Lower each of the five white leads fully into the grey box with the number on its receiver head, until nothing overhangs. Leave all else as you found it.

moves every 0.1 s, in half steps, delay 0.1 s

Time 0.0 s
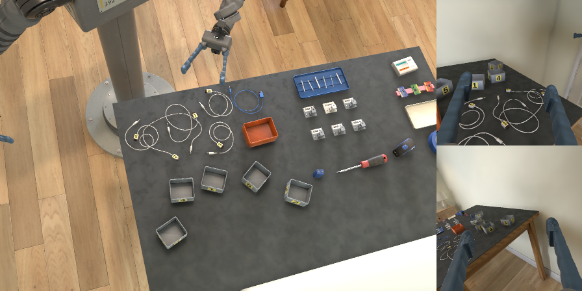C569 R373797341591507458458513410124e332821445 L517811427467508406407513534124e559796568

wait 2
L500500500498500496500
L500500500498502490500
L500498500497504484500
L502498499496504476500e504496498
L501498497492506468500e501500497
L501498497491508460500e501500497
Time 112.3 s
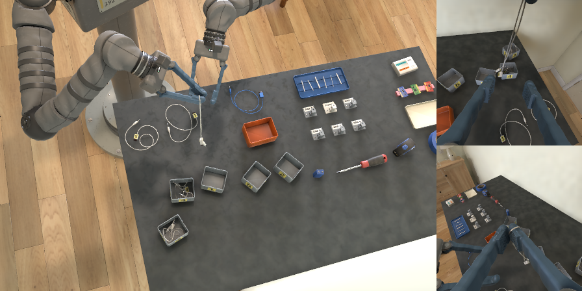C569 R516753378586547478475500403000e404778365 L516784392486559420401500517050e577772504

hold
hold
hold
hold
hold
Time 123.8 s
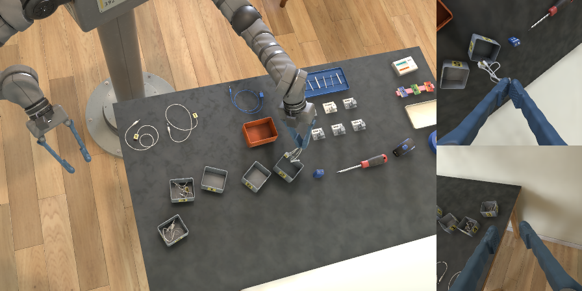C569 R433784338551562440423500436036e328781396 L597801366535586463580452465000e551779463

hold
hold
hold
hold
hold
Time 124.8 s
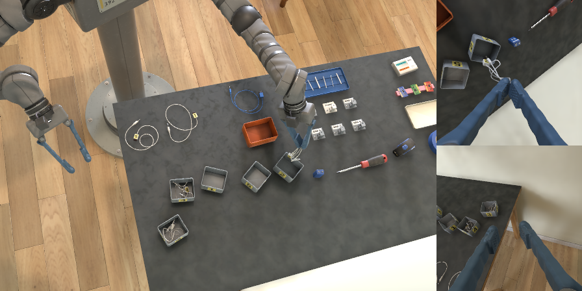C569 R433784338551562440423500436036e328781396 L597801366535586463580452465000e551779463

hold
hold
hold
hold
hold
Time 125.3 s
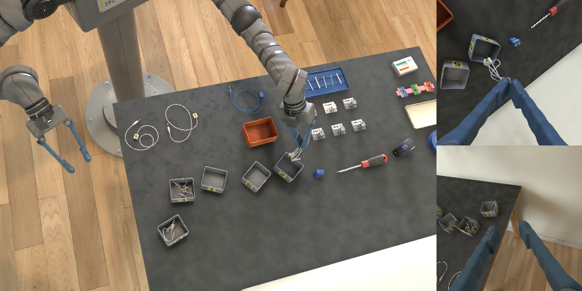C569 R433784338551562440423500436036e328781396 L597801366535586463580452465000e551779463

hold
hold
hold
hold
hold
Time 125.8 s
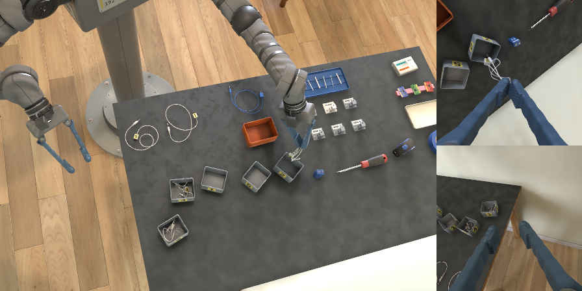C569 R433784338551562440423500436036e328781396 L597801366535586463580452465000e551779463

L502500495
L506500489
L508504483
L508512483
L506532489
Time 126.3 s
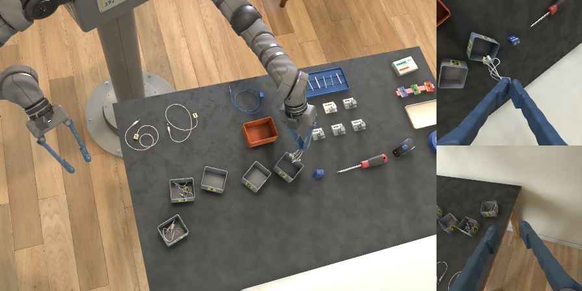C569 R433784338551562440423500436036e328781396 L598801364535586463580452465000e550777461

L502556495
L501582497
L500598500501502497500
L500604500506514493500
L500600500512530488500
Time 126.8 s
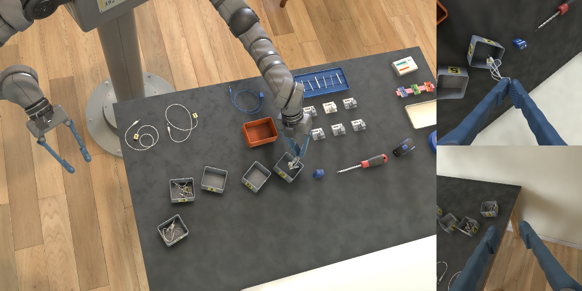C569 R433784338551561440423500436036e328781396 L599816363536586463580452464000e549781462

L502588499523556479500
L501578497535580471500
L500570496543600463500
L500566496545610460500
L501564497547614459500
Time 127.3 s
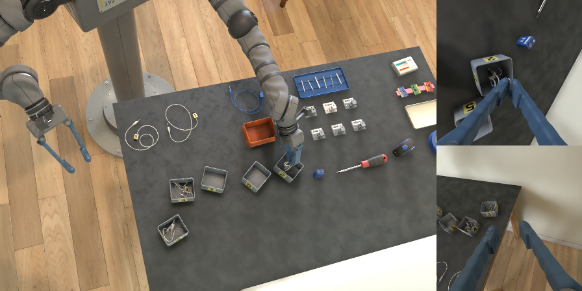C569 R433784338551562440423500436036e328781396 L599834362534587465542452423000e549785463

L503564497546616457500
L504564494545616458500
L506562493542614457500
L506556495537602461500
L505546496531586466513
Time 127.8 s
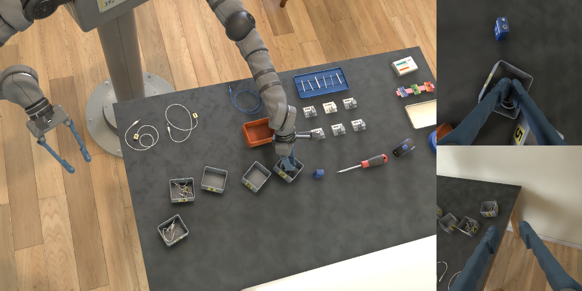C569 R433784338551562440423500436036e328781396 L600847361532589466457482412000e546783460

L504530498521558478500
L502520499511534486500
L502510499
L500506500503506497500
hold
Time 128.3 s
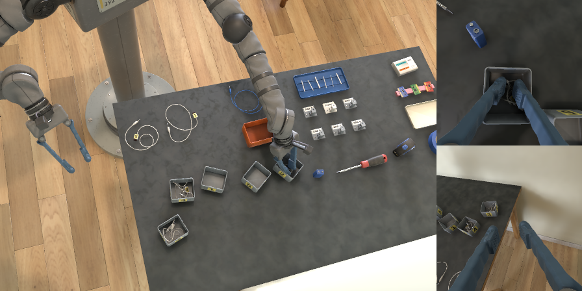C569 R433784338551561440423500436036e328781396 L600852360532588466428500431013e543782457

L501504502
L500502504
L498498505
L492486510
L487470515
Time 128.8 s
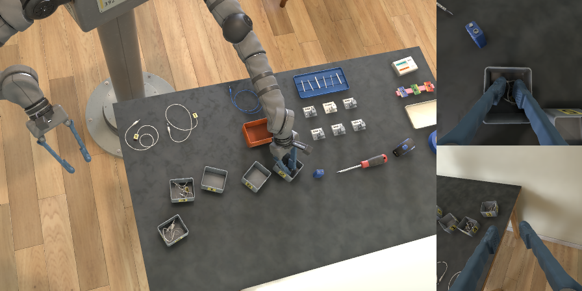C569 R433784338551561440423500436036e328781396 L600852361533588466427501431013e544782458

L480450520
L478438525498500501513
L478434525
L481436522501500502500e532498532
L487452515
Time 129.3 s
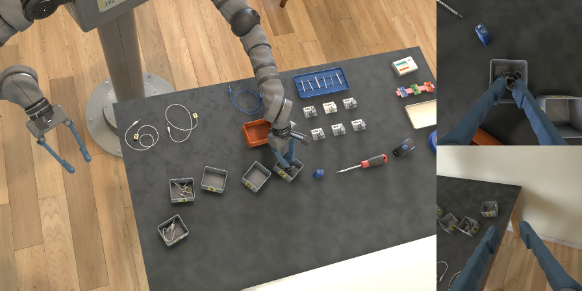C569 R433784338551561440424500436036e328782396 L596841365533588465427500431013e551788467

L492468506
L497486503
L498494501
hold
hold
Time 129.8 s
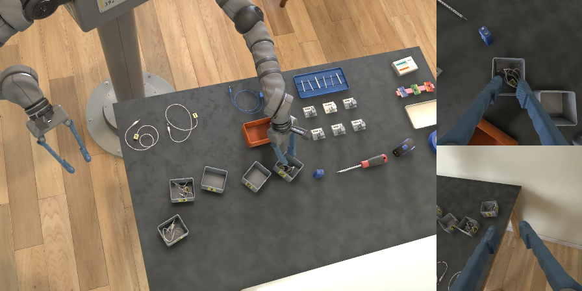C569 R433784338551562440423500436036e328781396 L594836367532588466427500431026e554786470

hold
hold
hold
L503500501496498495500
L508500503491496491500
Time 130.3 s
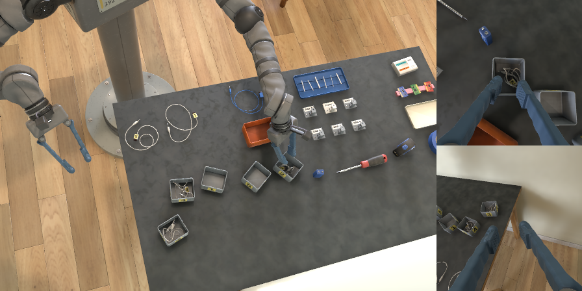C569 R433784338551562440423500436036e328781396 L595835367533588466428500431026e554786470

L515500509484492483500
L521498512477490478500
L524498515472488471500
L527496516470488467500
L526496514470488467500
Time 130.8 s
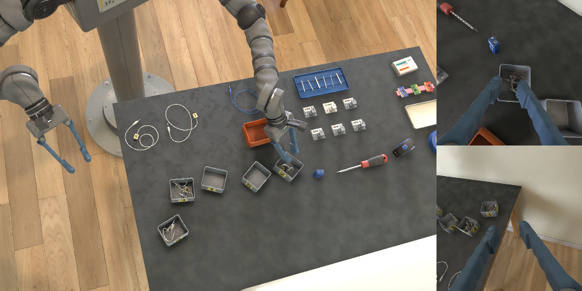C569 R433784338551561440424500436036e328782396 L599835369549575456433500426026e558794480

L524496513473490470500
L516498510479492477500
L510498508486494484500
L504498505491498491500
hold
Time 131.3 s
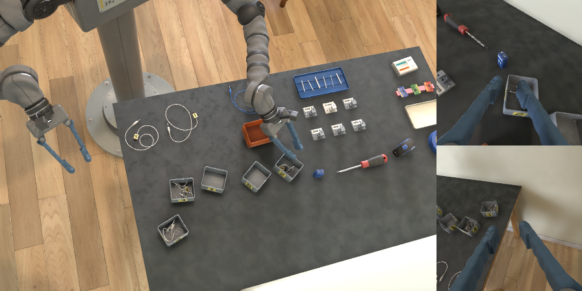C569 R433784338551561440424500436036e328782396 L602834371562560450437500422026e559800487

L502500499499500498500
hold
hold
hold
L502508499
L505520498
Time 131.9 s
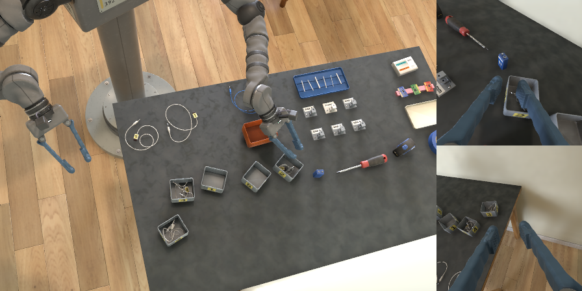C569 R433784338551562440423500436036e328781396 L602834371563559449437500422026e558800488

L508538494
L512550492
L511552491
L509546491500500500474
L506532495
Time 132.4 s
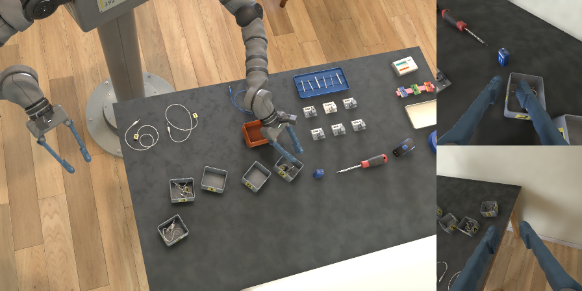C569 R433784338551562440423500436036e328781396 L604842370563559449437500422026e557801486

L505518496
hold
L500504500
hold
hold
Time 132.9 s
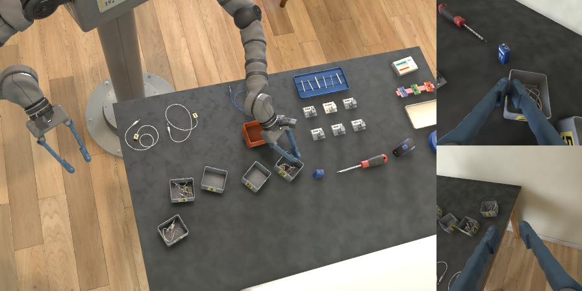C569 R433784338551561440423500436036e328781396 L605845369563559449437500422002e556802485

hold
L502504490500498500500
L504502480500496500500
L508502459500492500500
L514502443500488500500
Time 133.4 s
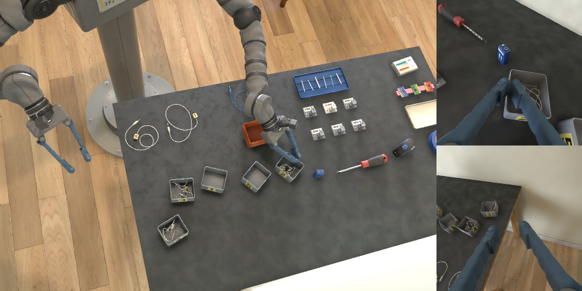C569 R433784338551562440423500436036e328781396 L606845367564559450438500421002e554801481

L516504429500486500500
L517504426500486500500
L513504437500488500500
L509504452500490500500
L508504464500492500518
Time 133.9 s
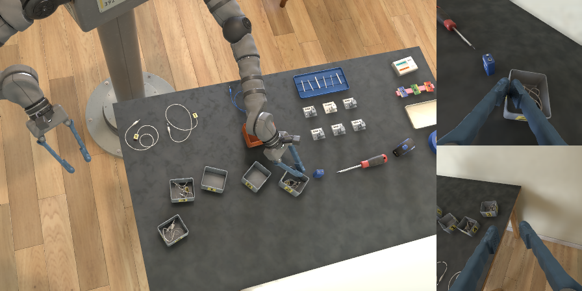C569 R433784338550562439423500436036e328781396 L609845354568559456445500416002e543793463

L505502478e414436416
Le432450441
Le463476471
L500500500e483488488
L497496497e507504506
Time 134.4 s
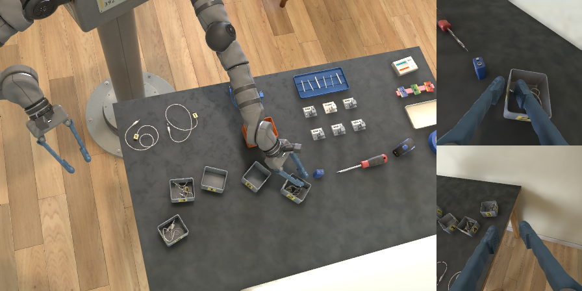C569 R433784338551562440423500436036e328781396 L610846350569559458448500414024e529782448

L493488499e537524529
L490472507e568544557
L486450513e572546566
L482438515e559534557
L484440514
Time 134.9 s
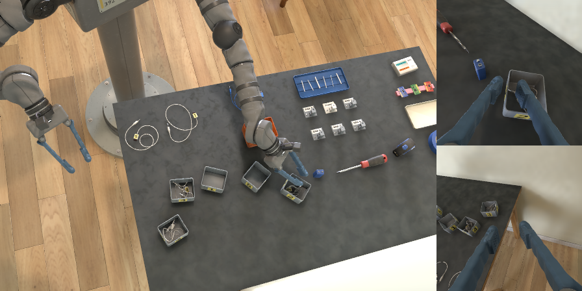C569 R433784338551561440424500436036e328782396 L608841350569559458448500414024e540788458

L489460509
L494476505
hold
hold
hold
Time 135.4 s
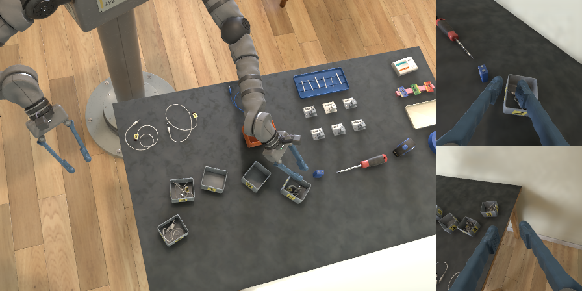C569 R433784338551561440424500436036e328782396 L606834352569559458448500415024e543790461

L486492504500504500500
L470482511501510502503
L442470522503518503503
L418462533504526505503
L393470540505532506503
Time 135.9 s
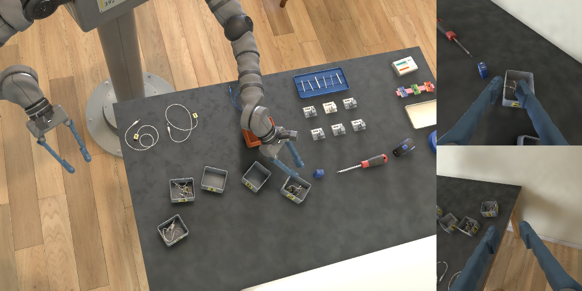C569 R433784338551561440424500436036e328782396 L598830355564560453441500419027e548795469

L378482546505536506500
L367498547505536506500
L363508547506536504500
L361514547506536504500
L359516548506538504500
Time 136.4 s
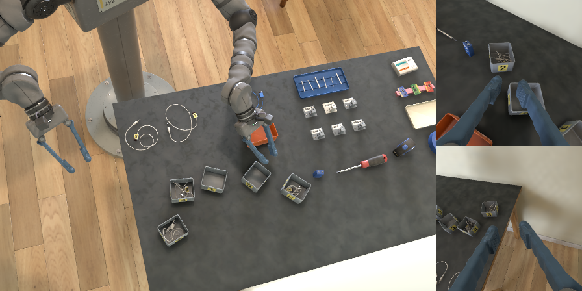C569 R433784338551561440424500436036e328782396 L571828365549564440422500437027e552805484

L360518550507538506500
L359518548507538506500
L361518547507538506500
L359518548506538504500
L361516547506538504500
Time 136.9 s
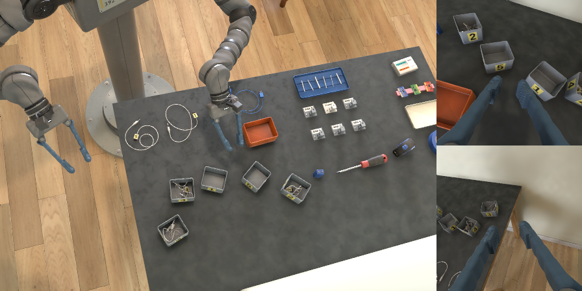C569 R433784338551561440424500436036e328782396 L542831375530567432408500460027e553811494

L359518548508536503500
L359516548508536503500
L358516551508538503500
L360516550508538503500e483520506
L362516549508538503500e478522499
